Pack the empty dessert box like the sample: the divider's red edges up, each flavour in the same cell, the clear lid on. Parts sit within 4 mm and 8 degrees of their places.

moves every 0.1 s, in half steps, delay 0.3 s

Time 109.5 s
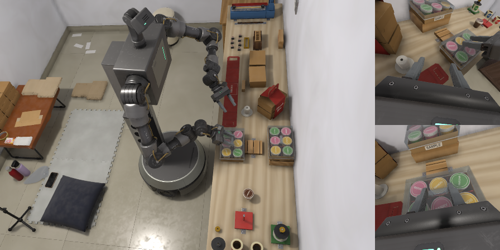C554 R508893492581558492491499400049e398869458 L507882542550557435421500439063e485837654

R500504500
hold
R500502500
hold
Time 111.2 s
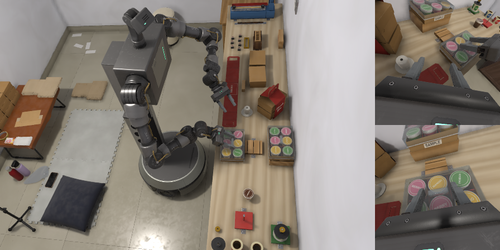C554 R508895491581558492491499400064e398868457 L507882542550557435421500439063e485837654

R505450420500516500500
R506448402500520500500
R506452394500522500500e496478460
R504454396500522500500e493482468
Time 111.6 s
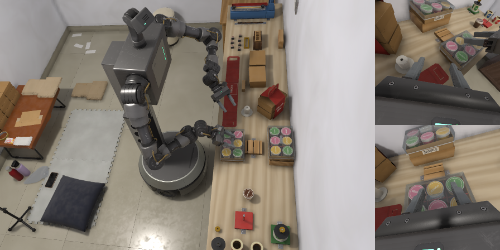C554 R509887485581558489487499401064e399865452 L507882542550557435421500439063e485837654

R502462410500518500500
R503472432500512500500
R502484460
hold
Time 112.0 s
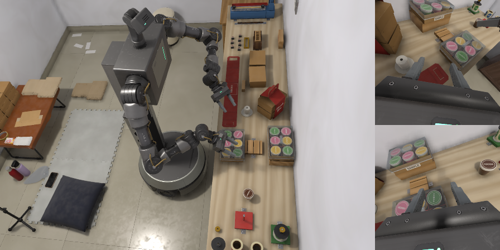C554 R510878465578558478473500404064e398862445 L507882542550557435421500439063e485837654

hold
hold
hold
R500500500
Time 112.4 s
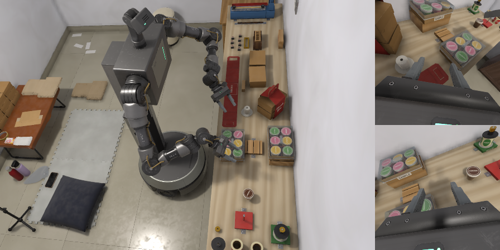C554 R511875458577558475469500405064e398861444 L507882542550557435421500439063e485837654

hold
hold
hold
hold
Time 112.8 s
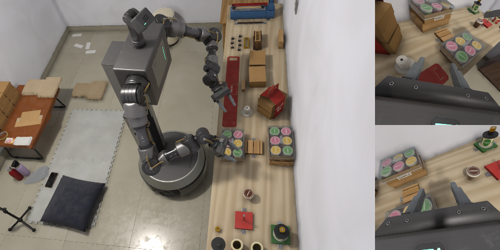C554 R511875458577558475469500405064e398861444 L507882542550557435421500439063e485837654

hold
hold
hold
hold
